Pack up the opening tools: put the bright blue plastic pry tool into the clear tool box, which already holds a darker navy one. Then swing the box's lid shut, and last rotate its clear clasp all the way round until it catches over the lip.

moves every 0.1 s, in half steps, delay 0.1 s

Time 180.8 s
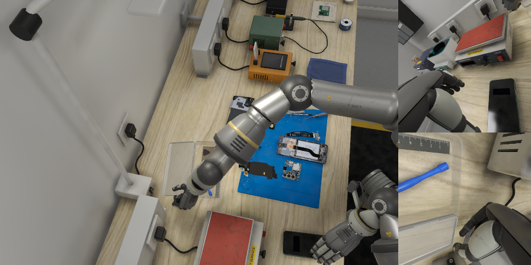C559 R460761350424552540506566425005t513526604i513551605m505536562r492534556l483533550e549688388 L565739305500600500586500551081t513510603i518411604m503411605r489410602l476412586e610717244

Rt500501500i500499500
Rt500504499i500497499m500500499r500500499l500500499
Rt500500501i500502501m500500501r500500501l500500501
Rt500499501
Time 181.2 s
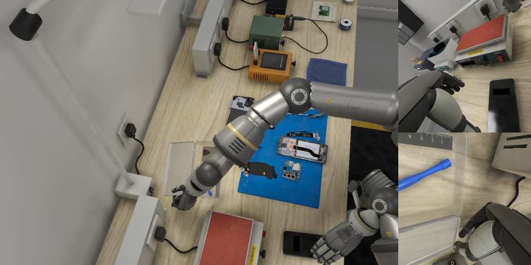C559 R459762350424552540506566425000t513530603i514547604m505537561r491534554l482533549e548689387 L565739305500600500586500551081t513510603i518411604m503411605r489410602l476412586e610717244

R499506503t500498501i500502501m500500501r500500501l500500501
R497514503i500501500
R497518503
R502516504
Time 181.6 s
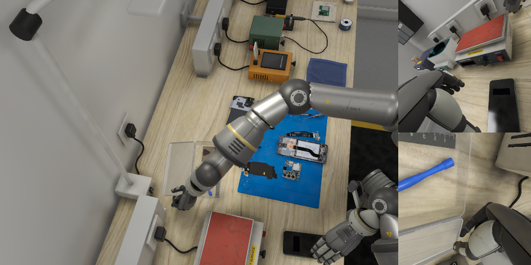C559 R459764350424552540506566425003t513528604i514550605m505537562r491534556l482533550e548690387 L565739305500600500586500551081t513510603i518411604m503411605r489410602l476412586e610717244

R502508506
R502506506
Ri499501500
R502506504t500501500i500500501
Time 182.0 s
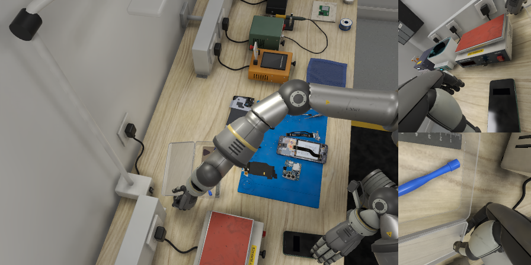C559 R459766351424552540506566425002t513528604i513549605m505537562r491534556l482533550e548691387 L565739305500600500586500551081t513510603i518411604m503411605r489410602l476412586e610717244

Rt500504500i500498501
Ri500497501
Rt500504500i501496500
Rt500504500i501496500
